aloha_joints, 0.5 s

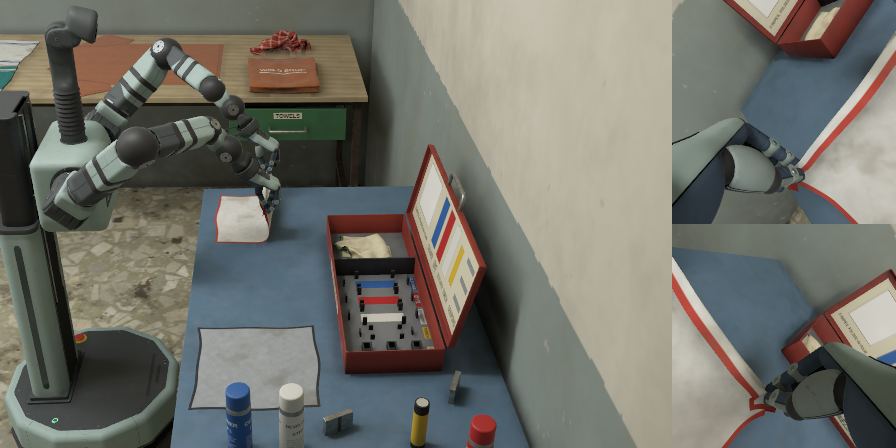R joints 139 25 54 101 54 -7 -20, 552 -119 97, -1 1 -100, 99 11 -1, 0, tips 14 34 105, 18 41 105, 2 40 105, -11 38 102. L joints 138 21 55 99 52 -7 -21, 555 90 98, 0 0 -100, -99 17 0, 0, tips 14 -34 105, 17 -45 106, 4 -41 105, -10 -38 102. Torso joints 555. Base. Camera 546 -1924 1132, 9 85 -52, 100 -9 3
[2.413, 0.369, 0.962, 1.726, 0.914, -0.125, -0.362, 0.00, 0.014, -0.034, 0.105, 0.017, -0.045, 0.106, 0.004, -0.041, 0.105, -0.010, -0.038, 0.102, 2.425, 0.433, 0.948, 1.759, 0.949, -0.116, -0.355, 0.00, 0.014, 0.034, 0.105, 0.018, 0.041, 0.105, 0.002, 0.040, 0.105, -0.011, 0.038, 0.102, 0.555, 0.000, 0.000, 0.000]

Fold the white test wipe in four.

[2.414, 0.402, 0.961, 1.853, 0.911, -0.049, -0.294, 0.00, 0.016, -0.062, 0.091, 0.016, -0.027, 0.099, 0.004, -0.034, 0.101, -0.010, -0.039, 0.102, 2.425, 0.467, 0.947, 1.876, 0.946, -0.056, -0.290, 0.00, 0.015, 0.060, 0.092, 0.015, 0.025, 0.097, 0.004, 0.034, 0.101, -0.011, 0.038, 0.103, 0.555, 0.000, 0.000, 0.000]
